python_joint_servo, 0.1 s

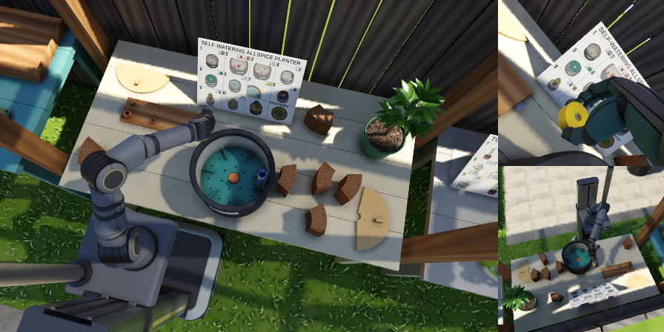R joints -15 33 -43 102 73 36 -78, 551 -117 225, 1 0 -100, 100 9 1, 35, tips 13 16 104, 20 64 106, 5 64 106. Torso joints 578. Base. Camera 87 -384 1395, 27 7 -96, 24 -97 0
arm.servo_j([-0.258, 0.581, -0.748, 1.783, 1.281, 0.632, -1.367])
arm.gripper.move(0.035)
arm.move_thumb(0.013, 0.016, 0.104)
arm.move_index(0.020, 0.064, 0.106)
arm.move_middle(0.005, 0.064, 0.106)
torso.move(0.578)
base.move(0.000, 0.000, 0.000)

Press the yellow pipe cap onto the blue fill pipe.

arm.servo_j([-0.206, 0.511, -0.834, 1.818, 1.210, 0.663, -1.314])
arm.gripper.move(0.020)
arm.move_thumb(0.013, 0.028, 0.102)
arm.move_index(0.020, 0.058, 0.105)
arm.move_middle(0.005, 0.057, 0.104)
